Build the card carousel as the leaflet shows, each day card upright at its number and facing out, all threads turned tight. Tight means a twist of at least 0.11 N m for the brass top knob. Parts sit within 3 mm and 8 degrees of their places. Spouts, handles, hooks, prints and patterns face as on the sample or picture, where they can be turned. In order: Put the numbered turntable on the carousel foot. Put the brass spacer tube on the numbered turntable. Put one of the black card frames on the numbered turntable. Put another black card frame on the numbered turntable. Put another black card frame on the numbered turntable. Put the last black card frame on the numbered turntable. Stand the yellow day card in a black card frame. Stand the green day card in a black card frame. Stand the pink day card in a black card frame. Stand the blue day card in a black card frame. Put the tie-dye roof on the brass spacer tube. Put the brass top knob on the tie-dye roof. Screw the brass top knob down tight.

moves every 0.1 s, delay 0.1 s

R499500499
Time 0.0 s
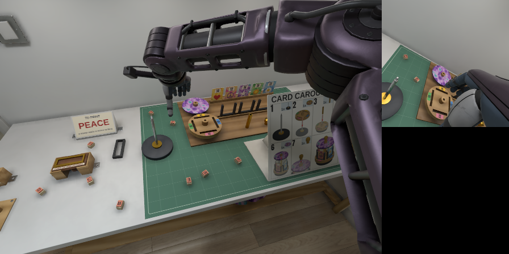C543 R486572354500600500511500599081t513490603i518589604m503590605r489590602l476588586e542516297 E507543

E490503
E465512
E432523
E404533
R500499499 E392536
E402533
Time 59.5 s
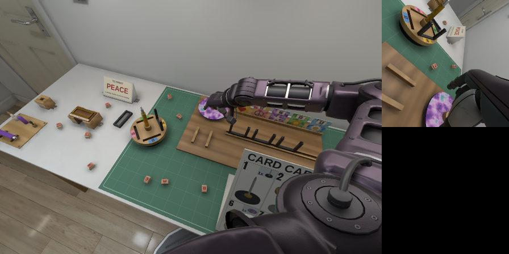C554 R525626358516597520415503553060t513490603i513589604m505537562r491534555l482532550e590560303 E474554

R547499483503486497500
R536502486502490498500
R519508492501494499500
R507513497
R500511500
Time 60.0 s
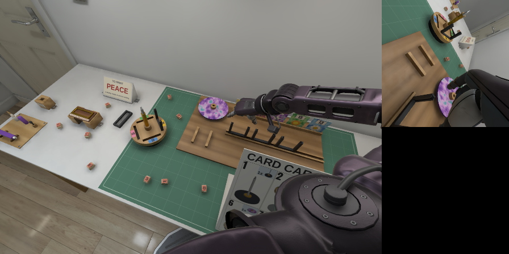C554 R545627351515595528407504535060t513490603i513589604m505537562r491534555l482532550e600552290 E474554

hold
hold
hold
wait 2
R497500500
hold
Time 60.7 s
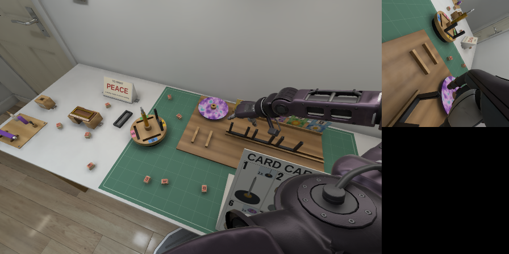C554 R546630351515595528406505535060t513490603i513589604m505537562r491534555l482532550e600553290 E474554

hold
hold
R500507499
R501514499499500499500
R501518499
R500517499
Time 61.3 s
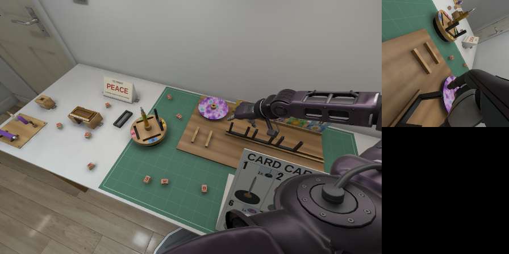C554 R546632351515595527406505535060t513490603i513589604m505537562r491534555l482532550e599554291 E474554

R499511499
R499505499
hold
hold
hold
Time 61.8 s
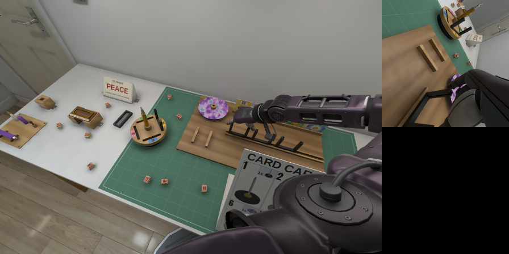C554 R546637351516595527406506535057t513492604i513586605m505537562r491534555l482532550e598556293 E474554

Rt500504501i500496501
hold
Rt500505501i500492501
Rt500506500i500493500
Rt500506500i500494500
Rt500504501i500497501
Rt500507502i500493502m500500499r500500499l501501499
Rt500512502i500487502m500500497r500500497l501500498
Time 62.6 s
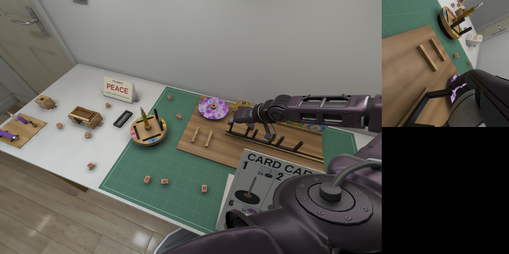C554 R546637351516595527406506535050t513496604i513581605m505537562r491534555l482532550e598556293 E474554

Rl501500498
Rt500513501m500500497l501500498
Rm500500497r500500498l501500498
Rr500500498
Rm500500497r500500498l500500498
R499498499
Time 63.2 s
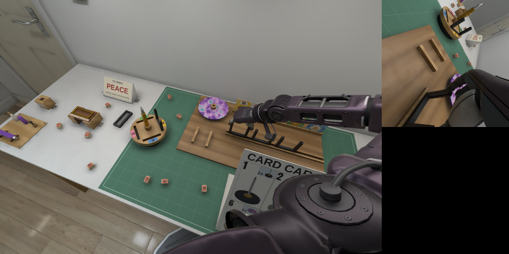C554 R546637351515595527406505535049t513497605i513580606m505537557r492534551l483533546e598556293 E474554

R499491499m500500498r500500498l500500498
R498481499
R495466497500501500500i500487501m500501498r500501498l500501498
R490455494500502500500
R480452489499504500500
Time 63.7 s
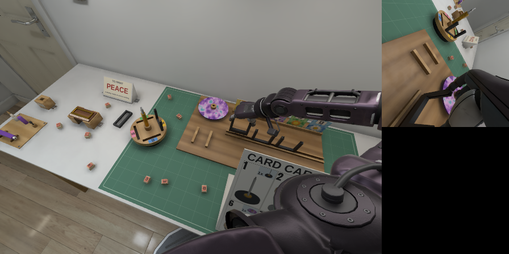C554 R545628351516595527407505535049t513497604i512580606m505537554r492534549l482533544e600553290 E474554

R469457483498506500500
R458468478497509500500t500512502i501488501r500501499l500501500
R451480475496510500500
R447487475497511500500
R445489477497512500500e473515541
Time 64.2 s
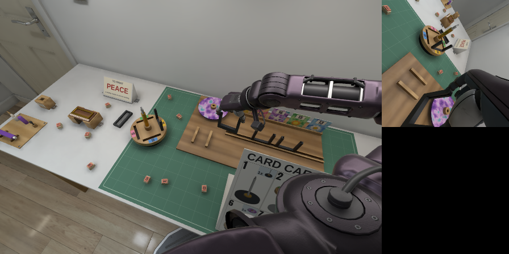C554 R525611340520596520413508548050t512496605i513580606m505538553r492535548l482535543e597554295 E474554

R444490481497512500500e463515547
R443490485498512500500e454516550
R444493488498512500500e447516548
R445493491499512500500e441500546
R445494496499511500500e435472543
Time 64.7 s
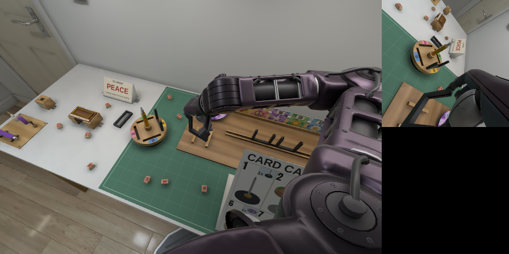C554 R501607333522597513423509563050t512496605i513580606m505538553r492535548l482535543e580560314 E474554

R443493501500512499500
R442494507501513499500e422456527
R441494510501513499500e425461517
R442495515502512499500e426462507
R443497517503511499500e428468499
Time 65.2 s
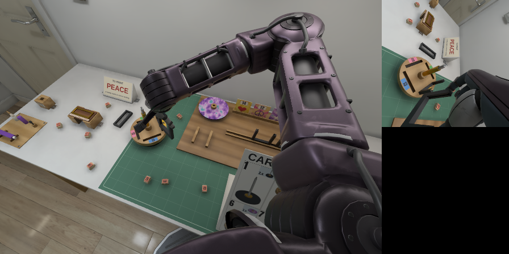C554 R474604335526596508438510578050t512496605i513580606m505538553r492535548l482535543e545544330 E474554

R445499522504511500500e431473492
R447502524504511500500e432479486
R451513524503510500500e438497486
R457527521503508499500e446518488
R469541515502506500500e462538494
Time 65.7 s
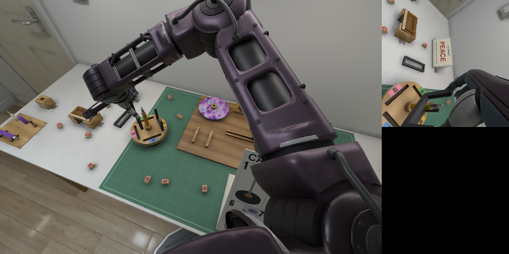C554 R449607347529595508454507588050t512496605i513580606m505538553r492535548l482535543e511533326 E474554

R482548508501503500500
R493543503
R499532500501500500500t502513501r500501499
R500517498
R500507498
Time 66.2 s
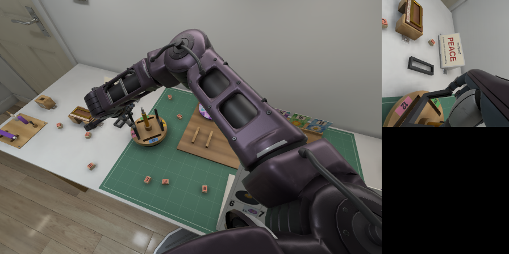C554 R442625350531595509458505591050t513497605i513580605m505538553r492536547l482535543e499549324 E474554

hold
Rt499512502l500500499
hold
hold
hold
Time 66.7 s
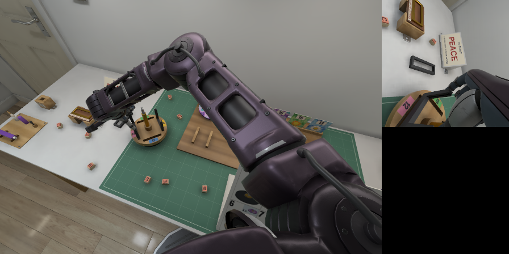C554 R442626350530595509458505591050t513496605i513580606m505538553r492536547l482535542e499550324 E474554

R501500498
hold
hold
hold
R500501498500500501500
R500503498
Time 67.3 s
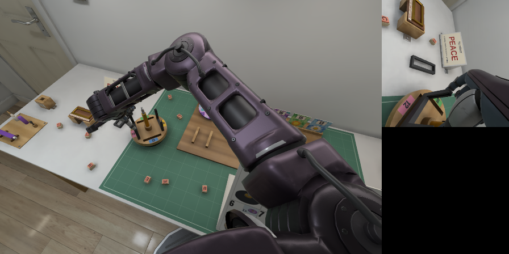C554 R442627350530595509458505591050t513496605i513580606m505538553r492536547l482535542e499550324 E474554

R500504498500500501500
R500503498
R500502498
R500502499
R500502499
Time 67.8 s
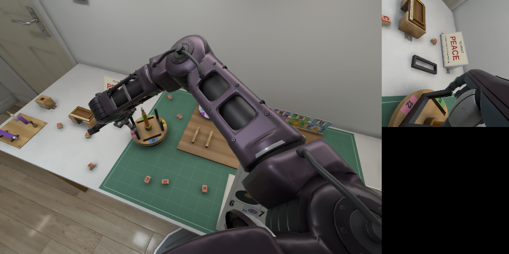C554 R443628350529595508458505591050t513496605i513580606m505538553r492536547l482535542e499551324 E474554

R499502499
hold
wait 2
R500502499
R500505499500501500500
R500508499
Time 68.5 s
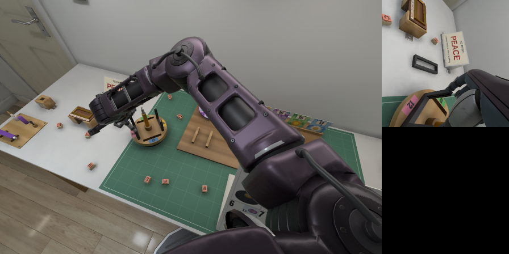C554 R442630350529595508458505591050t513496605i513580605m505538553r492536547l482535542e499553324 E474554

R500507498
R500504499
hold
R500500499
hold
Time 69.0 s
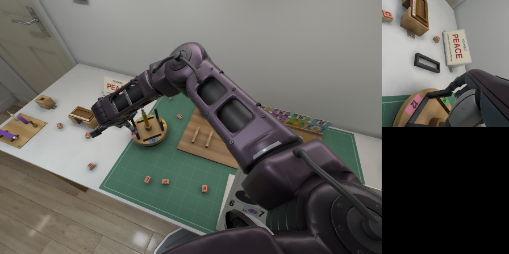C554 R442632350529595508459505591050t513496605i513580605m505538553r492536547l482535542e498554324 E474554

hold
Rt501506501i500494501
Rt501500500i500500501
Rt500498500i500502500
Rt500496499i500502500
Rt500495499i501507498m500499502r500500501l500500501
Rt500496499i500507498m500500505r500497503l500499502
Rm500500505r500499504l501498505
Ri500501500m500500505r500499503l501499503
Rm500500504r500500505l500500502
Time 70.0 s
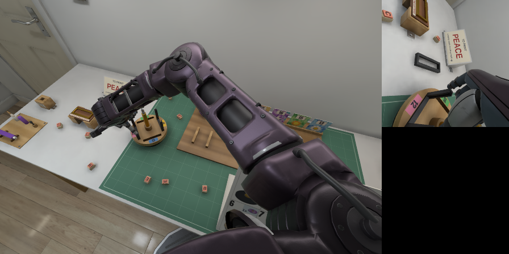C554 R442632350529595508459505591061t513490603i513590604m505537557r492534549l482534545e498554323 E474554

R500495499i500499500m500499504l500500501
R500487499r500499504l500500501
R501474499r500500502l500500501
R503460499l500500501e509470503
R510453499500498500500l500500501e517464505
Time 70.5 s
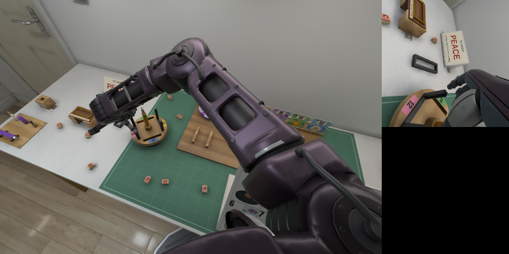C554 R443628350529595508459505591060t513490603i513589604m505536562r492534555l482533547e500551324 E474554

R522452501501496500500l501500502e529462507
R536461502501495500500e542467509
R548477503501494500500e551475509
R555490504501492500500
R558499503501491499500
